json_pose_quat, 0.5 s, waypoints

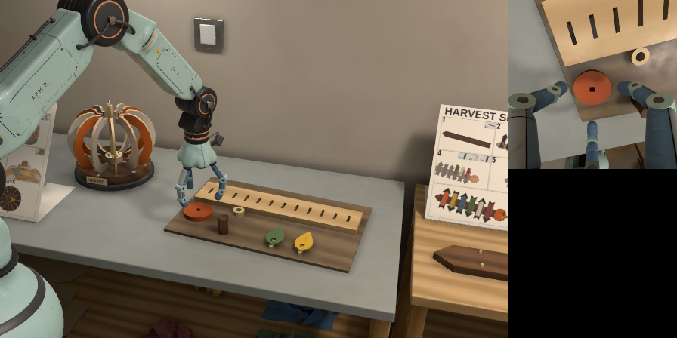R 501 -240 70, 1 0 -100, -75 -66 -1, 84, tips 0 -50 146, 43 25 147, -43 25 146. Base. Camera -774 -700 831, 86 22 -45, 26 -97 3
{"arm": {"position": [0.501, -0.240, 0.070], "rotation": [0.001, -0.912, 0.410, -0.004], "gripper": 0.084, "thumb": [0.000, -0.050, 0.146], "index": [0.043, 0.025, 0.147], "middle": [-0.043, 0.025, 0.146]}, "base": [0.000, 0.000, 0.000]}

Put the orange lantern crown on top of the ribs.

{"arm": {"position": [0.502, -0.240, 0.040], "rotation": [0.001, -0.958, 0.288, -0.003], "index": [0.043, 0.025, 0.146], "middle": [-0.044, 0.025, 0.146]}}
